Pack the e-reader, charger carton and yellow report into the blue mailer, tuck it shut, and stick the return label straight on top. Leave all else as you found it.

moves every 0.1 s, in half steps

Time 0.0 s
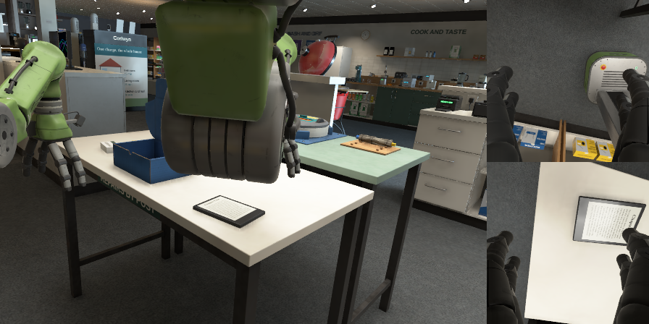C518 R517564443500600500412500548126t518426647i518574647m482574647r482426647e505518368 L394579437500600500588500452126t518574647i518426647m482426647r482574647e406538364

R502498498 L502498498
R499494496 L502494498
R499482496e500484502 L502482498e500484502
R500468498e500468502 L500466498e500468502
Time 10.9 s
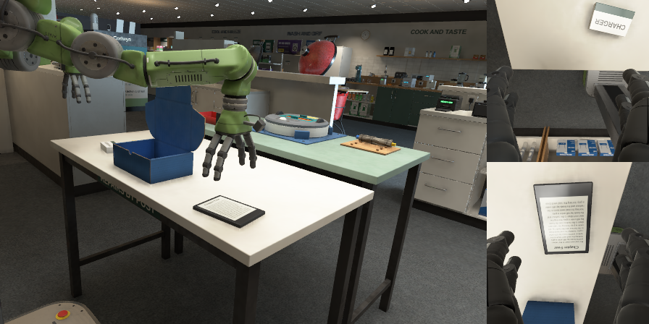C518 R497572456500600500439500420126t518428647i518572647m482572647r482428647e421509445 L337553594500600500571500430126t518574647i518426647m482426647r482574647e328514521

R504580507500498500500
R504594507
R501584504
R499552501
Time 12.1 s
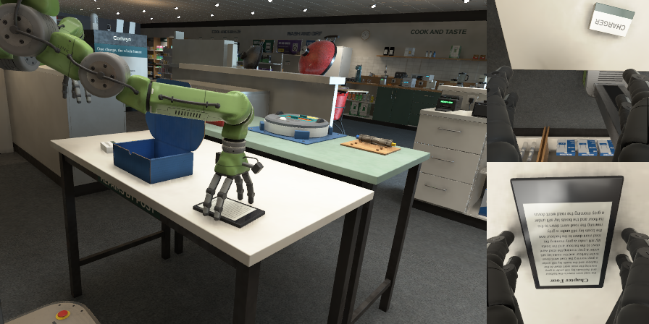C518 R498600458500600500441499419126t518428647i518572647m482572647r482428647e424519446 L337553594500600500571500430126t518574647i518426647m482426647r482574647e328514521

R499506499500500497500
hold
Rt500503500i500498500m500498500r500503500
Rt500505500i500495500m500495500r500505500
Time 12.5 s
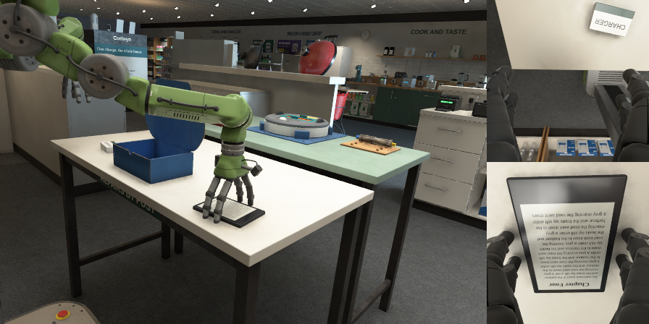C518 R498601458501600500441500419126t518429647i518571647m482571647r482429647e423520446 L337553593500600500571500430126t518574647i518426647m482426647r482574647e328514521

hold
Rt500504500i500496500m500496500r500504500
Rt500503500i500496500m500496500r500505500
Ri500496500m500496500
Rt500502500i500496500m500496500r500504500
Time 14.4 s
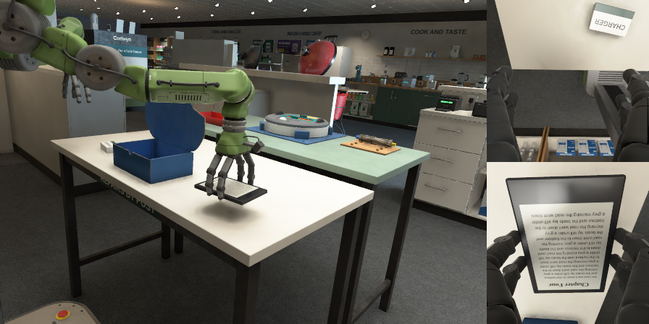C518 R497584460501600500440501420109t518437647i518562647m482562647r482437647e421516446 L337553593500600500571500430126t518574647i518426647m482426647r482574647e328514521

R457432554499504501500
R428462569500504503500
R413478577501504501500
R409482579500504500500e445516498 Le500498500
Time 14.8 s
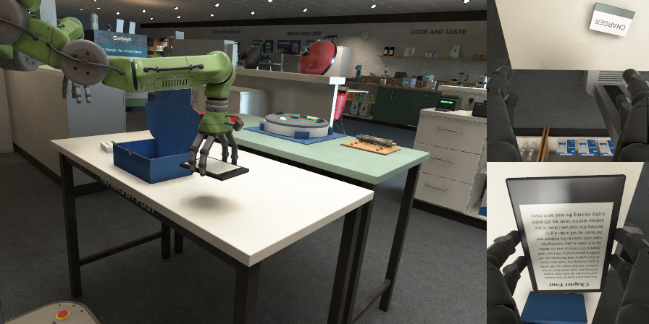C518 R483576475501600499438500422109t518437647i518562647m482562647r482437647e412513447 L337553594500600500571500430126t518574647i518426647m482426647r482574647e328514521

R408484577500504500500
R408484577501504501500
R499498499500500500500
hold
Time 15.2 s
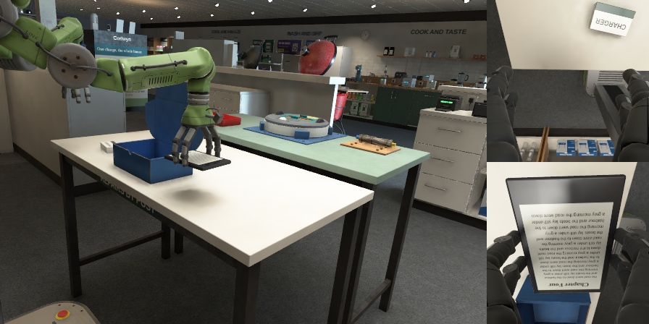C518 R475575481502600498437500423109t518437647i518562647m482562647r482437647e405516446 L336553594500600500571500430126t518574647i518426647m482426647r482574647e328514521

hold
hold
hold
R496496504e501490501 L496500499
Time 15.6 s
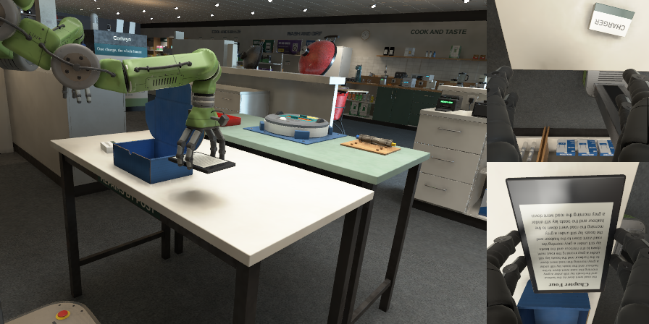C518 R476575481501600499437500423109t518437647i518562647m482562647r482437647e406516446 L337553594500600500571500430126t518574647i518426647m482426647r482574647e328514521

R490502538501502501500
R478506572
R460506582501502501500
R443500576503504500500
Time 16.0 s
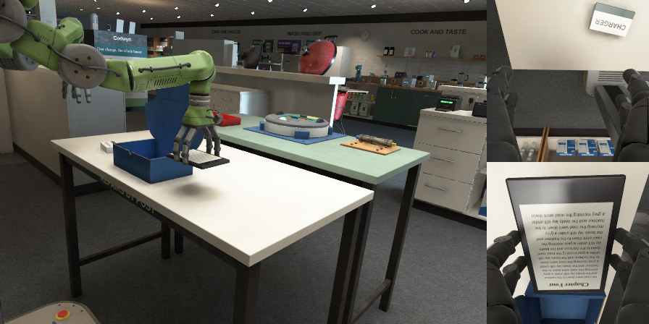C518 R470576495500600499435499424109t518437647i518562647m482562647r482437647e408516449 L337553594500600500571500430126t518574647i518426647m482426647r482574647e328513521

R429496570
R422492566503502500500
R420492565501504501500
R423492565501504501500
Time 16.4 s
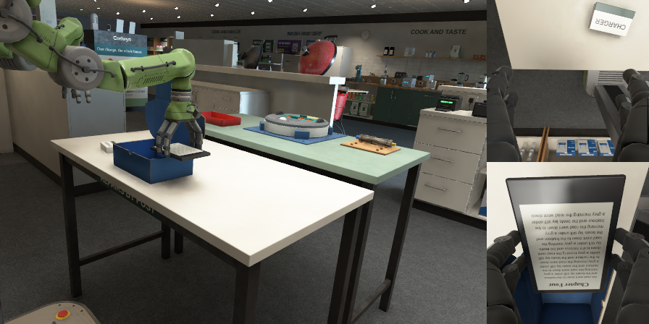C518 R454575510500600500433500425109t518437647i518562647m482562647r482437647e405517450 L337553593500600500571500430126t518574647i518426647m482426647r482574647e328513521

R423490565
R425490563501502501500
R423490565501504501500
R423490565501504501500
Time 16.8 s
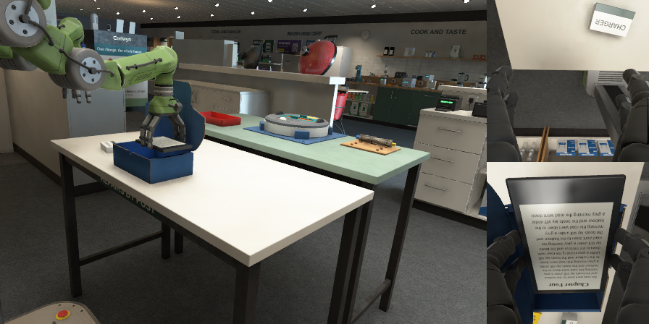C518 R438574524501600500432500427109t518437647i518562647m482562647r482437647e404518454 L337553594500600500571500430126t518574647i518426647m482426647r482574647e328513521

R422490563e496492533
R428490558501502501500
R455492537
R483496511
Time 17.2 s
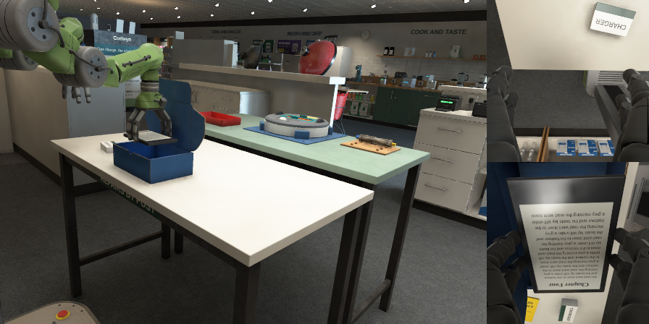C518 R425573534500600500431500428109t518437647i518562647m482562647r482437647e403517461 L337553594500600500571500430126t518574647i518426647m482426647r482574647e328513521

hold
hold
hold
hold
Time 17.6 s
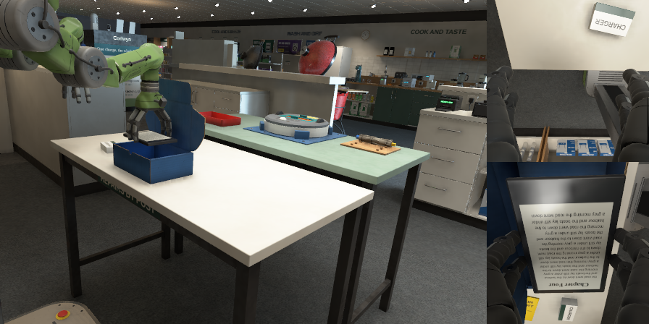C518 R426573534500600500431500428109t518437647i518562647m482562647r482437647e403517460 L337553594500600500571500430126t518574647i518426647m482426647r482574647e328513521

R500498497
R501498496
hold
hold
hold
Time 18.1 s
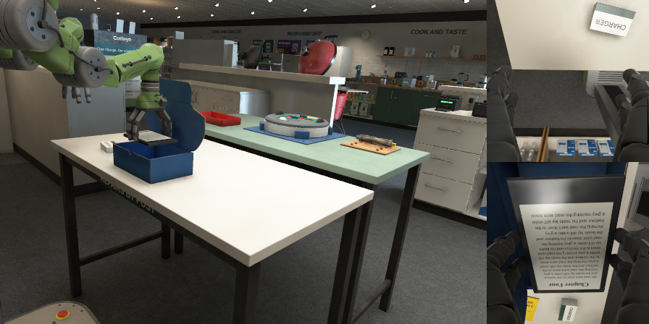C518 R426573534500600500431500428109t518437647i518562647m482562647r482437647e403517460 L337553594500600500571500430126t518574647i518426647m482426647r482574647e328513521

R504538504500502500500t500517502i500473502m500473502r500529502
R508580511i500471502m500471502r500530502
R508602509t500518502r500531502
R506598503501500499500
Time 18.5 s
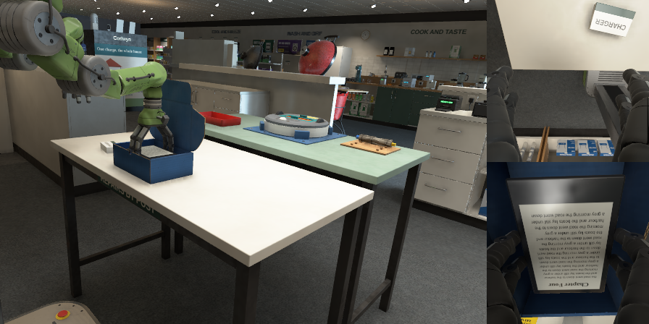C518 R427589536500600499430499428108t518437647i518561647m482561647r482437647e404522462 L337553594500600500571500430126t518574647i518426647m482426647r482574647e328513521

R500580497
R497556497t500513502i500479502m500479502r500523502
R497528497t500504500i500493501m500493501r500508501
Rt500499500i500501500m500501500r500499500
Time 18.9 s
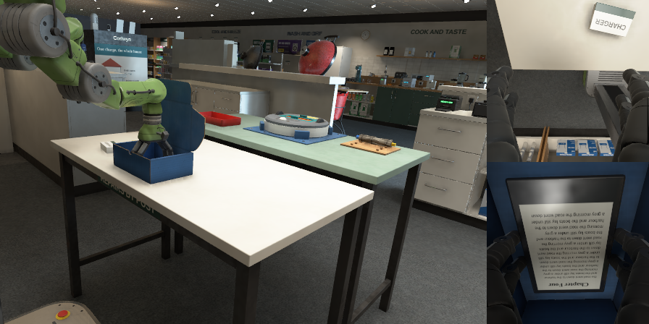C518 R427600536500600500430500428110t518436647i518562647m482562647r482437647e404526463 L337553594500600500571500430126t518574647i518426647m482426647r482574647e328513520

Rt500499500i500501500m500501500r500499500
Rt500498500i500502500m500502500r500498500
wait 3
Rm500501500
Ri500501500
hold
hold
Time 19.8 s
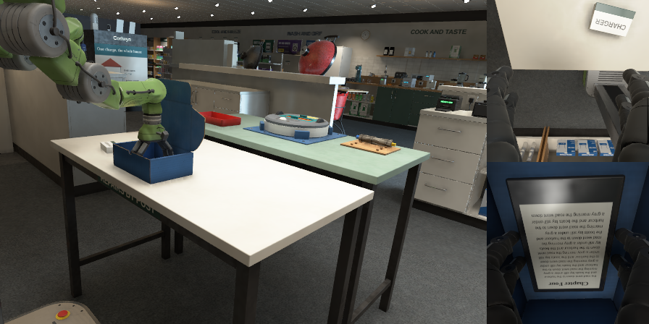C518 R427600536500600500430500428116t518434647i518565647m482565647r482434646e404526463 L337553594500600500571500430126t518574647i518426647m482426647r482574647e328513521

R500446497 L510528496500534500500t500494500i500506500m500506500r500494500e501516496
R499392496 L521556496500570500500t500489500i500511500m500511500r500489500e503534494
R501372490500498500500 L528564494500586500500t500488500i500512500m500512500r500488500e503542494
R509384480499496501500 L537554495501586499500t500491500i500511500m500511500r500489500e504542499
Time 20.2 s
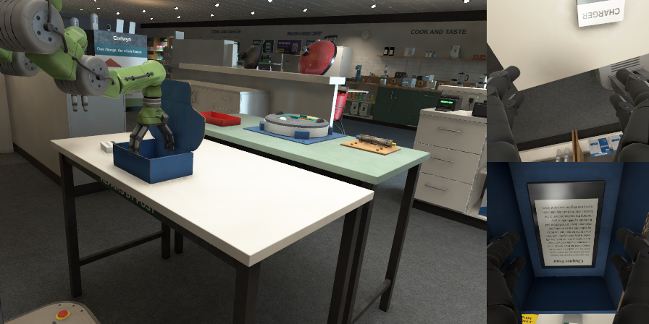C518 R427582535500600501431501428116t518434647i518566647m482566647r482434646e403521461 L341563593500600499538500407111t518564647i518436647m482436647r482564647e328519520

R528406458499490501500 L550540493501586499500t500494500i500511500m500511500r500489500e506534500
R546432432497484500500t500503500i500498500m500498500r500503500 L559526492501586499500t500495500i500511500m500511500r500489500e508526506
R563456410497478500500t500509500i500493500m500492500r500509500 L568516492500584500500t500495500i500511500m500511500r500489500e511520511
R573470397499474501500t500512500i500489500m500489500r500513500 L572512490500584500500t500493500i500504500m500504500r500496500e514516514
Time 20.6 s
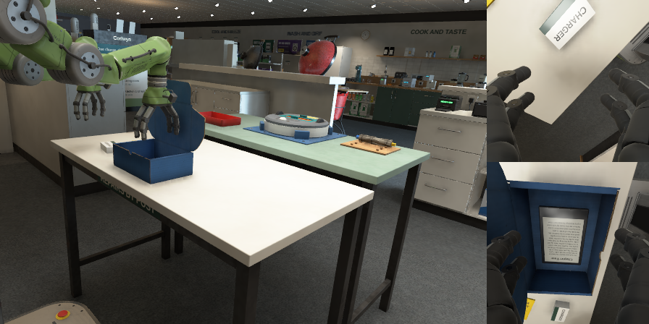C518 R436567523500600501439501421110t518437647i518563647m482563647r482437646e403515453 L353569592500600500476500403091t518556647i518449647m482449647r482551647e330525521

R577474393499472501500i500489500m500489500r500512500 L572512490501586499500t500492500i500504500m500504500r500496500e515516516
R578476397499472499500t500506500i500489500m500489500r500512500 L569516493501582499500t500492500i500504500m500504500r500496500
R588480421497472497500t500504500i500489500m500488500r500513500 L557532495500568500500t500500501i500507500m500507500r500493500
R598484451497472497500t500505500i500489500m500488500r500513500 L542550495499550499500t500489499i500524497m500524497r500476497
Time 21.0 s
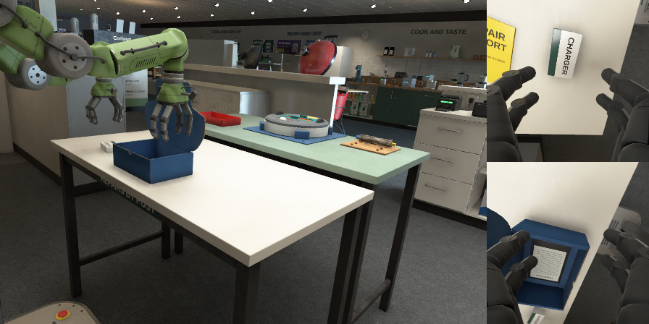C518 R453562503500600501456501410086t518448647i518550647m482549647r482453646e402510446 L367574591499600500427499432078t518548647i518454647m482454647r482546647e334528524

R612492485499472499500t500506500i500489500m500488500r500512500 L523578497500528497500t500499500i500501500m500501500r500499500
R624496509499472499500t500508500i500489500m500488500r500512500 L508590500501510499500t500498499r500505500
R631498522499472499500t500509500i500488500m500488500r500505500 L501562499t500502500
R631498525499472499500t500509500i500494500m500495500r500505500 L499522499
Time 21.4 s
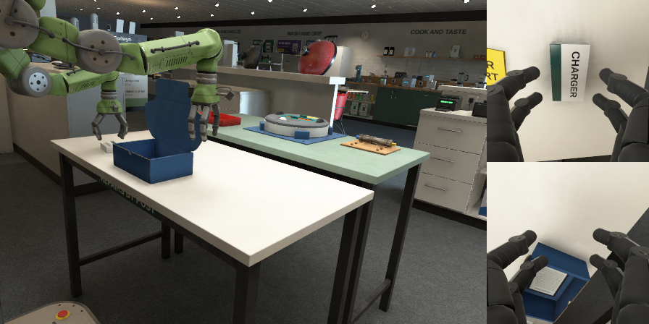C518 R478561503499600500475500403064t518456647i518536647m482535647r482466646e417507457 L370590591499600500419499442072t518545647i518457647m482457647r482543647e334533523

R629496525500472497500t500509500i500495500m500495500r500504500 L497500497501500499500
R619496523501474496500t500507500i500499500m500499500r500501500
R575496513503484497500t500504499i500490498m500490498r500508499
R528496503t500502500i500497500m500499500r500502500
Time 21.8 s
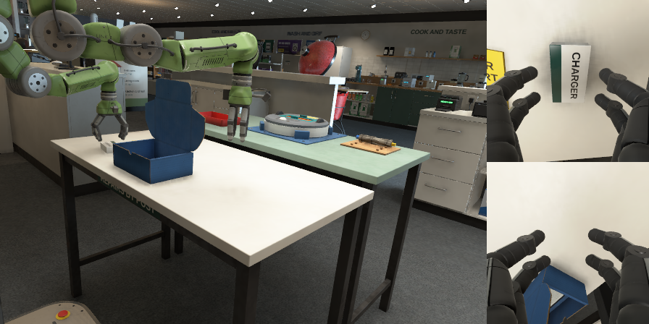C518 R501561508499600500491499400050t518466647i518531647m482530647r482469646e436502466 L370590591500600500418500442073t518545647i518456647m482456647r482545647e333533523

R501496499500498497500t500503500i500497500m500497500r500502500
Rt500510499i500490498m500491498r500510498
Rt500502500i500501500m500502500r500499500e499526501
R499500499t500501500i500503500e501526501 Le503498503
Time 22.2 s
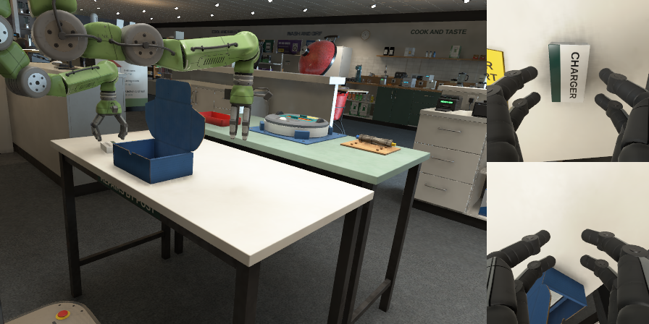C518 R501561508500600499492499400035t518472646i518523646m482523645r482476645e436502466 L370590591500600500419500442073t518545647i518456647m482456647r482545647e333533523

Rr500494501
hold
hold
hold
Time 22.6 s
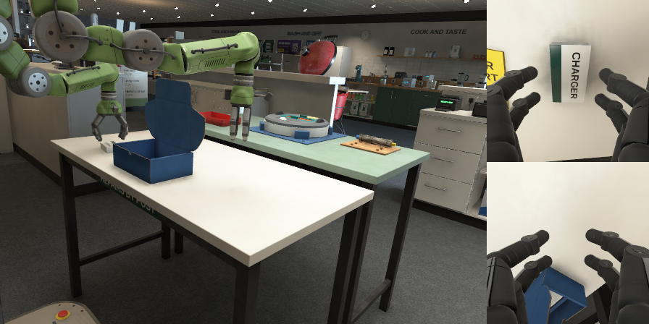C518 R502561508500600499492499400043t518470647i518529646m482530646r482471646e436505466 L370590591500600500419500442073t518545647i518456647m482456647r482545647e333533523

hold
R497498500
R496500501 L497498497
hold
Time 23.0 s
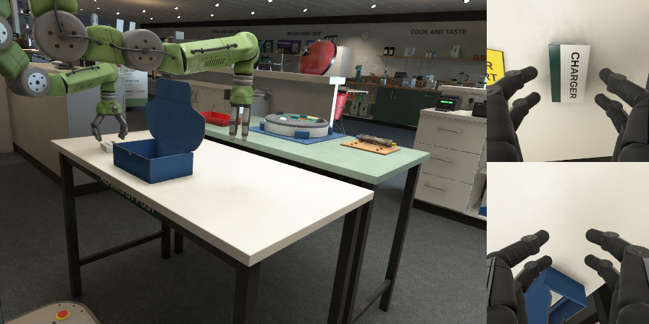C518 R501561508500600499492499400043t518470647i518529646m482530646r482471646e436505467 L370590591500600500419500442073t518545647i518456647m482456647r482545647e333533523

hold
hold
L499520499
L499542496
L499550496
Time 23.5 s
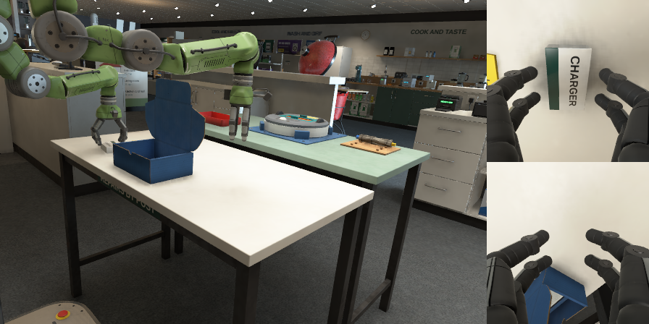C518 R501561508500600499492499400043t518470647i518529646m482530646r482471646e436505467 L370595590500600500419500442073t518545647i518456647m482456647r482545647e333534522

R499498499 L499542499
L499526499500500500500
hold
hold
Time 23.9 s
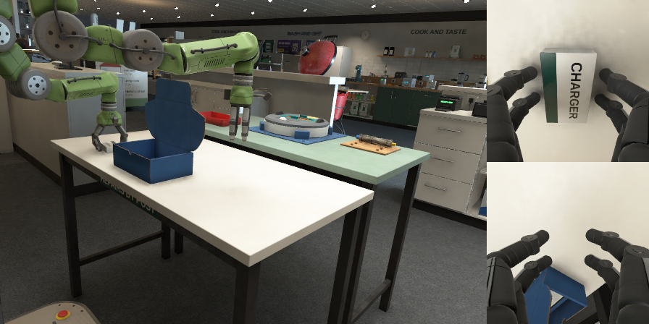C518 R501561508500600499492499400043t518470647i518529646m482530646r482471646e436505466 L370600590500600500419500442073t518545647i518456647m482456647r482545647e333535522

Lt500497500i500502500m500502500r500497500
Lt500495500i500505500m500505500r500495500
hold
Lt500495500i500505500m500505500r500495500
Lt500495500i500505500m500505500r500495500
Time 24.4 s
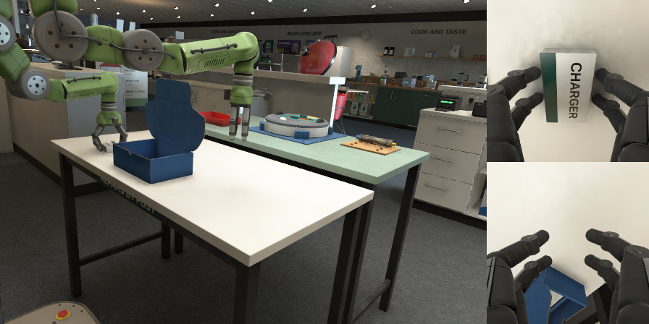C518 R501561508500600499492499400043t518470647i518529646m482530646r482471646e436505467 L370600590500600500419500442063t518540647i518460647m482460647r482540647e333535522

Lt500495500i500505500m500505500r500495500
Lt500495500i500505500m500505500r500495500
Lt500495500i500505500m500505500r500495500
Lt500495500i500505500m500505500r500495500
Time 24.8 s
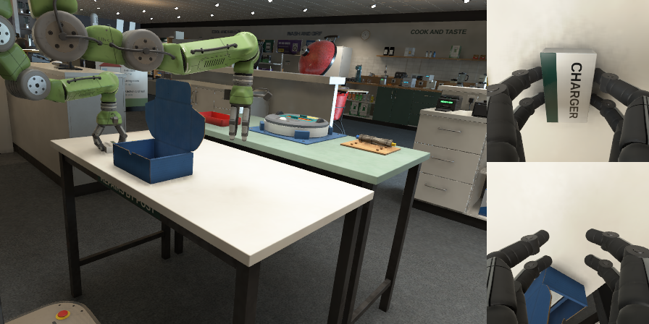C518 R501561508500600499492499400043t518470647i518529646m482530646r482471646e436505466 L370600590500600500419500442053t518534647i518465647m482465647r482535647e333535522

Lt500500499i500501500m500501500r500495500
Lt500496499i500505499m500505499
Lt500493498i500510498m500510498r500492498
Lt500493499
Lr500492498
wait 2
L507452493500498500500
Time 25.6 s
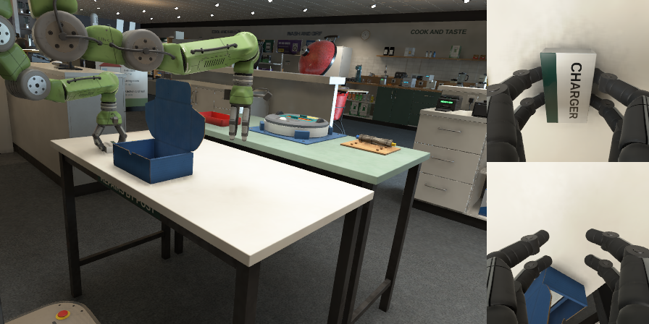C518 R501561508500600499492499400043t518470647i518529646m482530646r482471646e436505466 L370599590500600500419499442050t518533646i518466647m482466647r482533646e333535522

L517412483500496500500
L543410461500494500500
L567432437500492500500
L581446423500492500500
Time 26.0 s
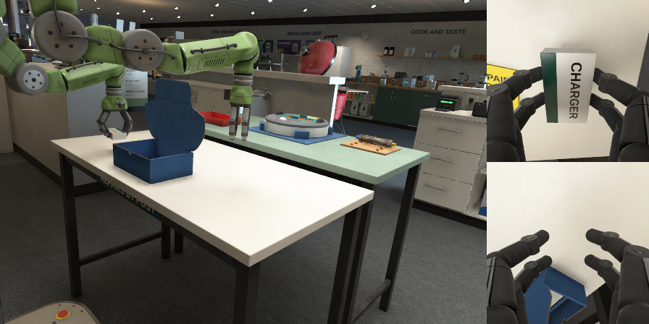C518 R501561508500600499492499400043t518470647i518529646m482530646r482471646e436505466 L381582581500600501421500438050t518533646i518466647m482466647r482533646e334531520

L585454418499492499500
L587464417497492500500
L585472413497492500500
L585482407499492499500
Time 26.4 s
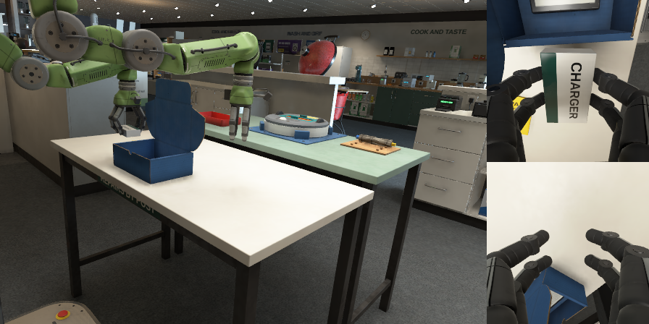C518 R501561508500600499492499400043t518470647i518529646m482530646r482471646e436505467 L399576563499600500425500434050t518533646i518466647m482466647r482533646e337527518

L585488407499492499500
L585490407499492499500
L585490404499494499500
L585490404499494499500
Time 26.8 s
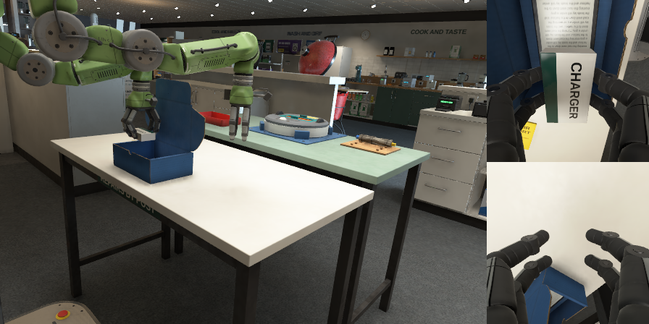C518 R501561508500600499492499400043t518470647i518529646m482530646r482471646e436505467 L417574544499600501429500430050t518533646i518466647m482466647r482533646e344523517

L578490411499492499500
L548492444
L517496477
hold
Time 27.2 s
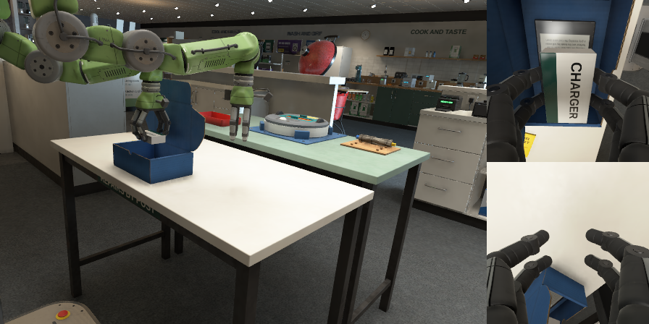C518 R501561508500600500492500400043t518470647i518529646m482530646r482471646e436505466 L426573534499600500431500428050t518533646i518466647m482466647r482533646e352521516

hold
L497498500499500499500
hold
L501518501t500491498i500513497m500513497r500488497
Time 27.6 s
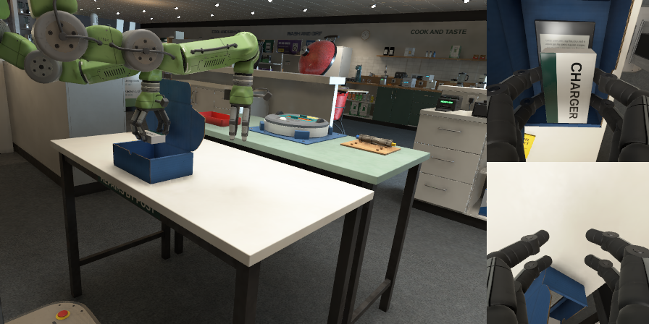C518 R501561508500600499492499400043t518470647i518529646m482530646r482471646e436505466 L426573534500600500431500428050t518533646i518466647m482467647r482533646e352521516

L504554507500502497500i500514497m500514497r500487497
L504582507t500490498
L501590504
L499578501
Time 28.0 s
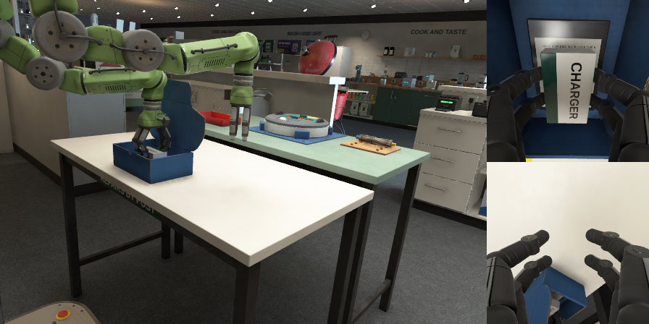C518 R501561508500600499492499400043t518470647i518529646m482530646r482471646e436505466 L427590535500600499430500428049t518532646i518467646m482467646r482533646e352526517

L497556500
L499532499t500495499i500507499m500507499r500493499
L499514499t500501500i500501500m500501500r500499500
Li500499500m500499500r500501500
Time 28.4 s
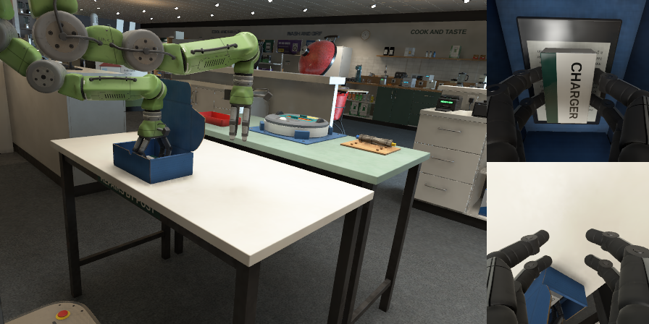C518 R501561508500600500492500400043t518470647i518529646m482530646r482471646e436505466 L427597535501600500430500428052t518534646i518466647m482466647r482534646e352528517

Lt500501500i500498500m500498500r500502500
Lt500502500i500498500m500498500r500502500
Lt500503500i500497500m500498500r500503500
Lt500507500i500494500m500494500r500506500
Lt500505500i500495500m500495500
hold
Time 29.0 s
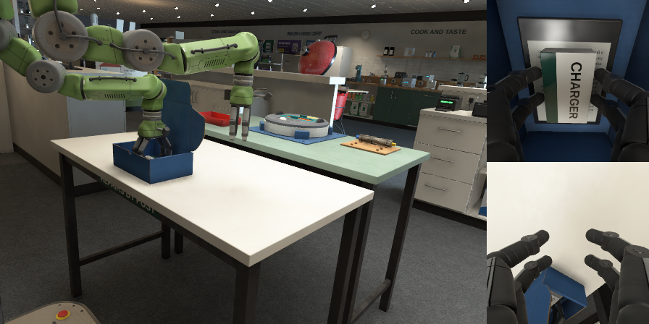C518 R501561508500600499492499400043t518470647i518529646m482530646r482471646e436505466 L427597535501600500430500428064t518540646i518460647m482461647r482539646e352528517

Lt500501500
hold
hold
L496446499
L492396500501500501500
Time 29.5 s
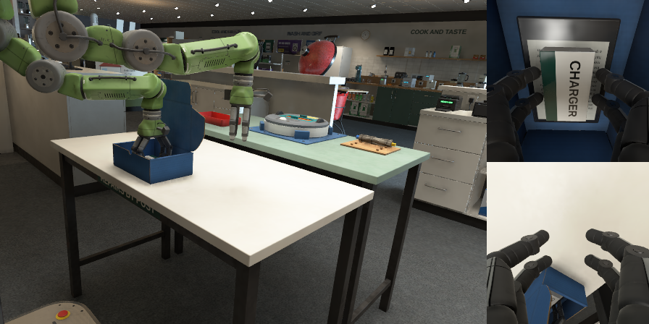C518 R501561508500600499492499400043t518470647i518529646m482530646r482471646e436505466 L427593535501600500430500428065t518541646i518459647m482459647r482541646e351527517

L484382504
L469400511500502503500
L442430529500504503500
L418460548500508503500t500503500i500497500m500497500r500503500e449498500
